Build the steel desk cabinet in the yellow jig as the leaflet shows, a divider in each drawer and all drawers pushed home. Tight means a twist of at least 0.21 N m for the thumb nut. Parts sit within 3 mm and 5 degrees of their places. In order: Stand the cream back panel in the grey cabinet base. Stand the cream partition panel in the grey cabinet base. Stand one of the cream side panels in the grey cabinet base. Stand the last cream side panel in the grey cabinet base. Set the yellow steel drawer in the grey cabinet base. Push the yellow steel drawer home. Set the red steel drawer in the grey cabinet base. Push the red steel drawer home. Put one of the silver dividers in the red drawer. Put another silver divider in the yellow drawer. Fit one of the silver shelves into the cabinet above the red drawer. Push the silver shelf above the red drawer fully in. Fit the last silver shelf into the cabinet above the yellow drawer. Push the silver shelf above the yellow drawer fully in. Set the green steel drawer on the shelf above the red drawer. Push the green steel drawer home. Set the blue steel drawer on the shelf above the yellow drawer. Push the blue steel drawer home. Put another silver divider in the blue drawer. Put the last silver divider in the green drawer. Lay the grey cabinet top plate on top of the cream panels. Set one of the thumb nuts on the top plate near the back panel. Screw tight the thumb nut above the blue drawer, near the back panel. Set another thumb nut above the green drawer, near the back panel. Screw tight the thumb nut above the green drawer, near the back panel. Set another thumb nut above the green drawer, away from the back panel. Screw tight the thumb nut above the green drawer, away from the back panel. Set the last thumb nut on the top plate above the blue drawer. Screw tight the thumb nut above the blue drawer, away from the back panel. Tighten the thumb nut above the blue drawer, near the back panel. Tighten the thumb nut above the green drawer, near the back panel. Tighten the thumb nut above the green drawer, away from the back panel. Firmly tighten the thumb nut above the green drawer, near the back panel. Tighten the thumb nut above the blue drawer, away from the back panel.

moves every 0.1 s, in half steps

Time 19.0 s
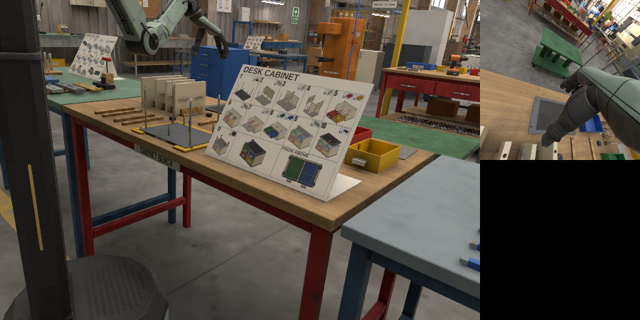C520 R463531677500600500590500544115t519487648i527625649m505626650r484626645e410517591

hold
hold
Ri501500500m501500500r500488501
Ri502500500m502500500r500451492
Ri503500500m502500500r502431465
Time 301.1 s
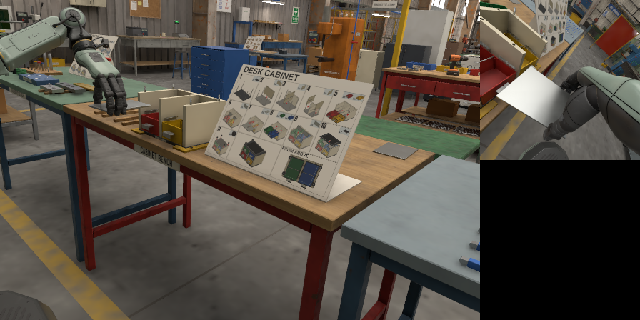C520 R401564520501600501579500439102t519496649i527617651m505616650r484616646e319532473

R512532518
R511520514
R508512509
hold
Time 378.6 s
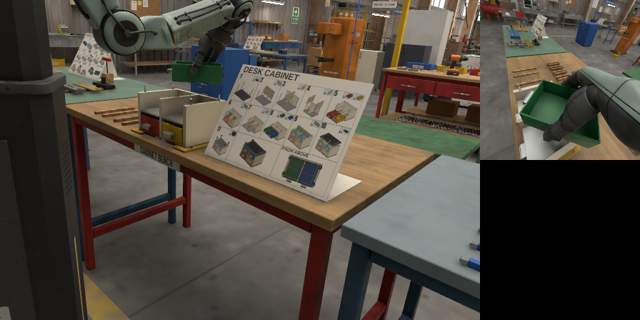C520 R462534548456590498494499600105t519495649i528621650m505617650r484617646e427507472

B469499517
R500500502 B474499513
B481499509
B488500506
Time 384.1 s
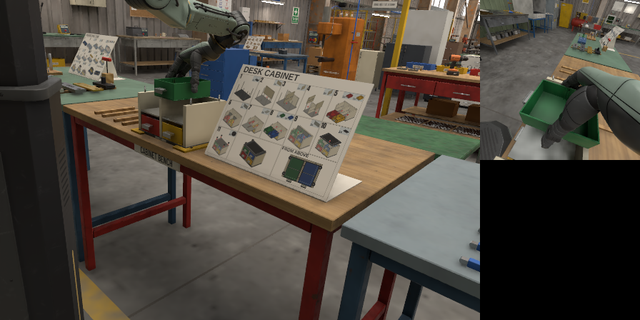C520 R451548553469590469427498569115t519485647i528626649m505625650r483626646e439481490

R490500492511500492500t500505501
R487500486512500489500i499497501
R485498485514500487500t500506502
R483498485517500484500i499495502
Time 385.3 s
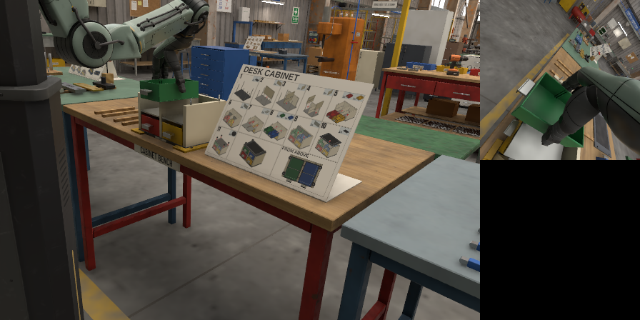C520 R442547544507599510427499568115t520488648i527623650m505625650r483626646e411514458

R500502502500500500500t500505501i501500500m501495500r501495500
Rt500504501m500495500
R500502500i500501500m500495500r500496500
Rm500495500r500496500
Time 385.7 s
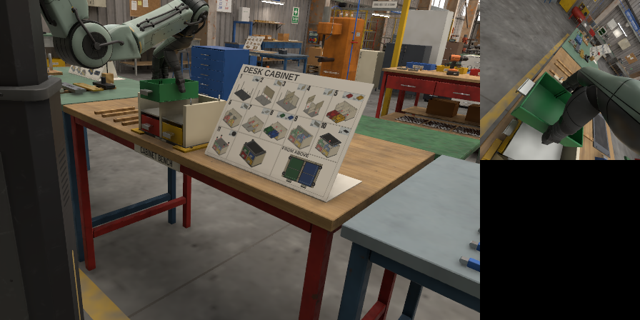C520 R442547544507599510427499569113t520490648i528624650m505619650r484621646e411514458

Rm500495500r500496500
Rt500502501m500495500r500496500
Rt500505501i500497501m500499500r500496500
Rt500523503i500488503m500495500
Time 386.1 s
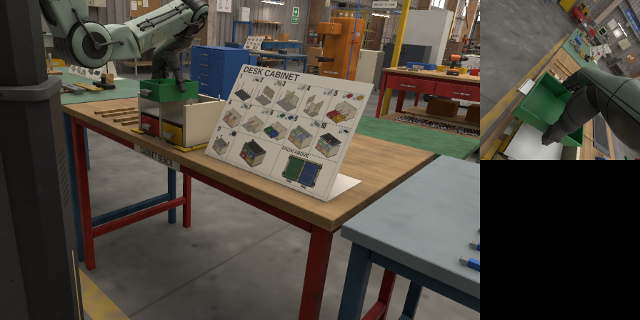C520 R442547544507599510427499568112t520489648i527624650m505616649r484616646e411514458

Rt501541502i499479504m500490500r500496500
Rt501547500i499475504m500486500r500494501
Rm500485500r500492501
hold
hold
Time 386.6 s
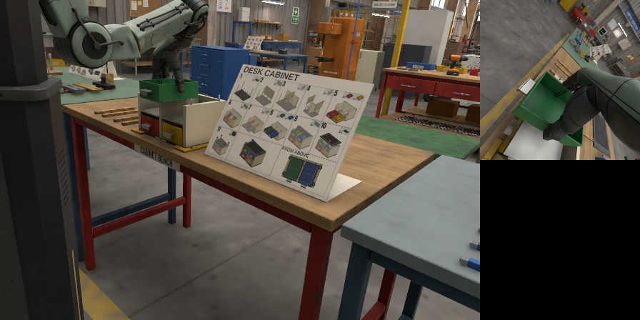C520 R442547544507599510427499568103t521496649i527620650m505615650r484616646e411514458

R500476500t500543500
R493452497
R468450482
R435466460502500498500
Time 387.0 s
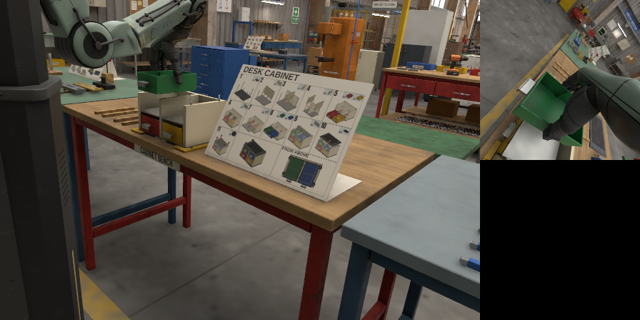C520 R441540544508599510427499569103t521496649i527620650m505615650r484616646e410514458

R414486446
R407502441502500498500t498543500i500477504
R407512443502500498500
R410518444
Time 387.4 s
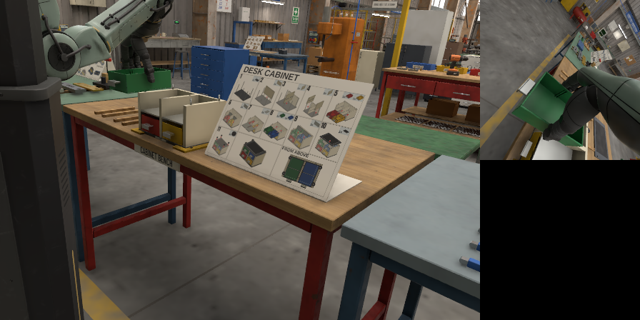C520 R419539530511599512427500569104t520495649i527621650m505615650r484615646e396520443

R410526446500500500500
R413534450
R430548463497498505500
R451560481495498507500
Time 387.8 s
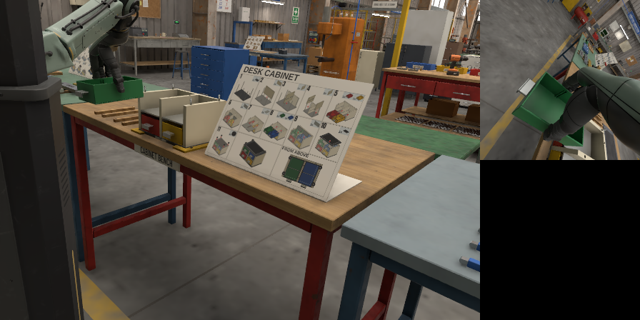C520 R401547520510599511427500568104t519495649i527621650m505615650r484615646e385522426

R487558505497498507500
R512542518
R515520515
R505504505
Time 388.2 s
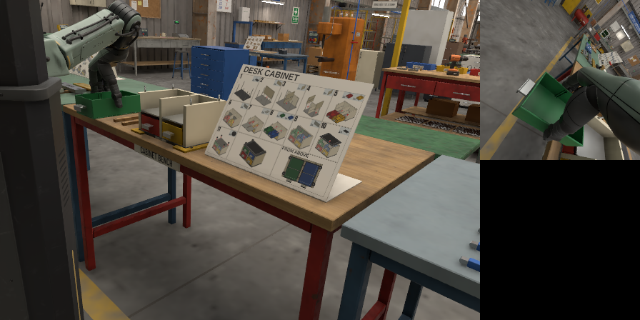C520 R400557522507599510427499568104t519495649i527621651m505615650r484615646e384522425

hold
hold
hold
hold
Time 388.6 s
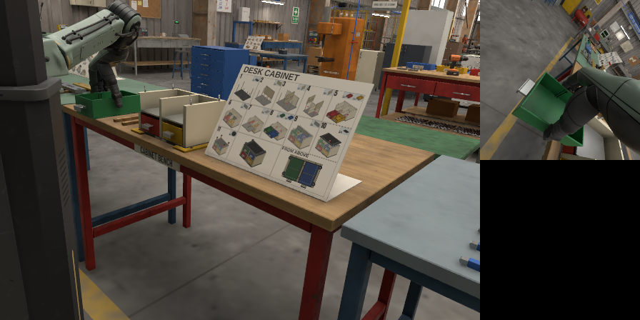C520 R400557522507599510427499568104t519495649i527621651m505615650r484615646e384522425

hold
hold
hold
R516480507500500498500
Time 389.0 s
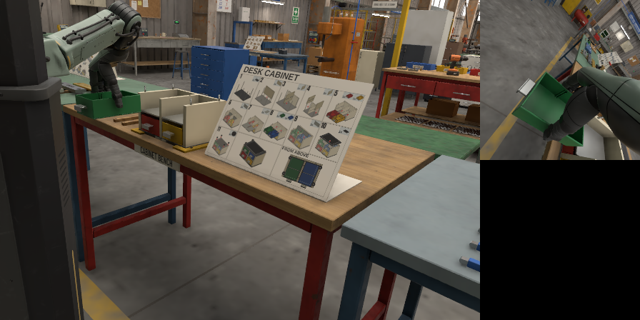C520 R400557522507599510427499568104t519495649i527621651m505615650r484615646e384522425

R536462517501502496500
R555452530
R569448540502502498500
R579448550
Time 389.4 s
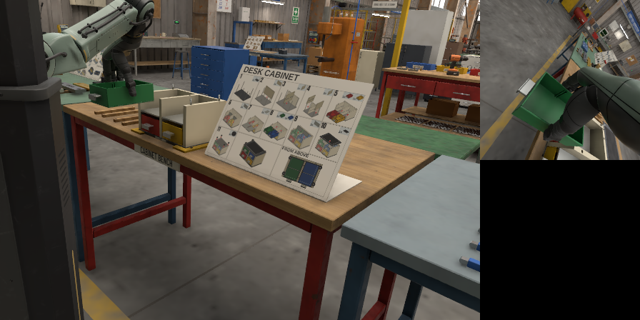C520 R412547528510599511427499569104t519495649i527621651m505615650r484615646e390522436

R584454555
R584462557500500500500i500478504
R587468560500500502500
R590474562501500504500
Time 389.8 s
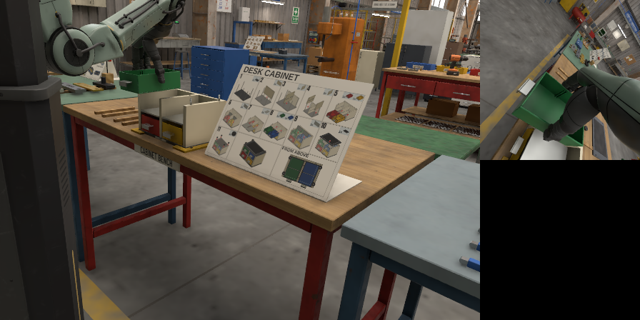C520 R431539541509599511427499569104t519495649i527621650m505615650r484615646e405517454

R588480562499500504500
R583496557498500502500
R571512551498500502500
R543530530
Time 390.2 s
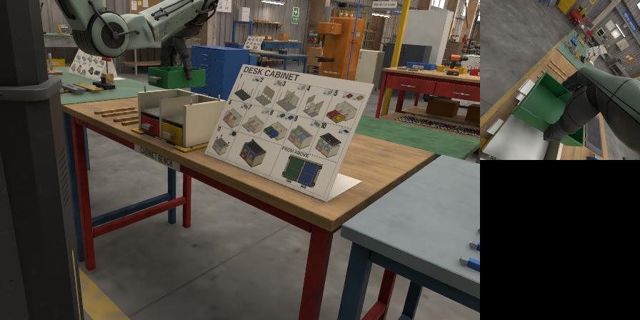C520 R449538553504599509427497568104t519495649i527621650m505615650r484615646e420507468

R514538509
R500526498
hold
hold
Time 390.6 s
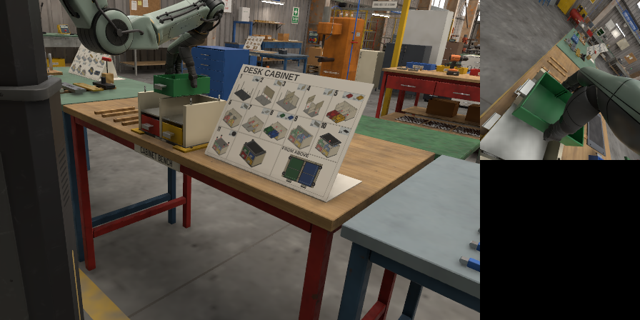C520 R451544555505599509427497568104t519495649i527621650m505615650r484615646e420507468

R500500500
hold
hold
hold
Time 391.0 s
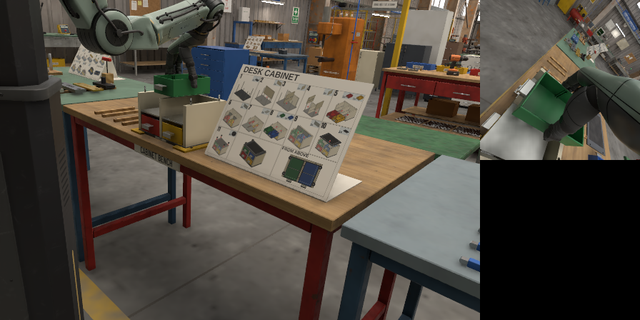C520 R451544555505599510427497568104t519495649i527621650m505615650r484615646e420507468

hold
R500498500
R500500500
R500506500
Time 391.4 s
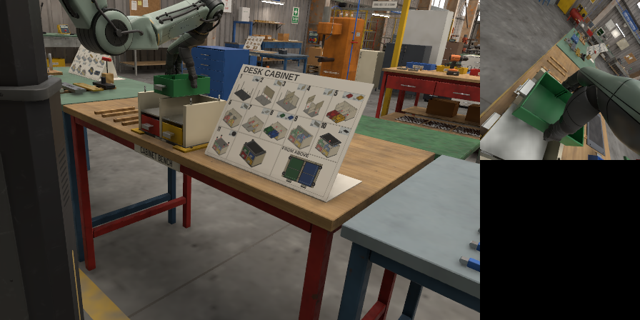C520 R451544555505599510427497568104t519495649i527621650m505615650r484615646e420507468

R500510498
R500510498
R500506498
R500502498
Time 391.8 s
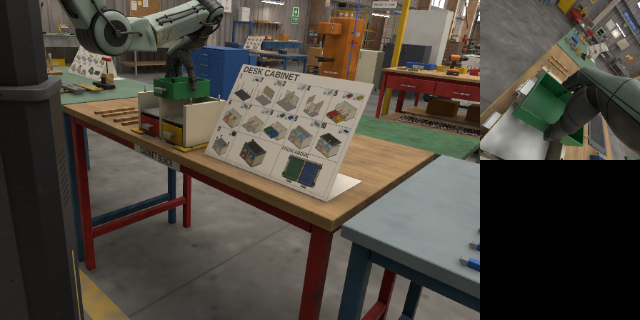C520 R451547555505599510427497568104t519495649i527621650m505615650r484615646e420508468

hold
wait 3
Rt500522502i500489502m500493500r500496500
Rt499500500i500499500m500499500r500500501
Rt500499500i500501500m500501500r500501500
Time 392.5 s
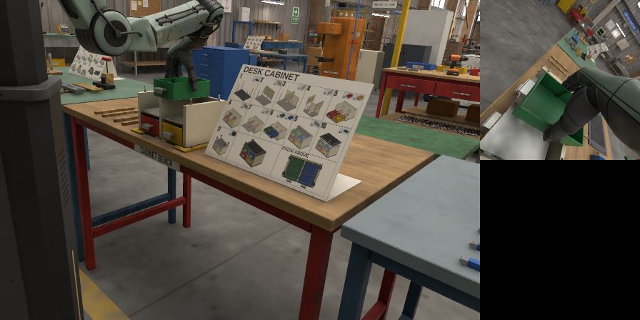C520 R451547555505599510427497568106t519493648i527621650m505616650r484617646e420508468

Ri500502500
R500500500t500501501i500501500m500501500r500501500
Rt500500501m500501500r500501500
Rt500498500m500505500r500505500
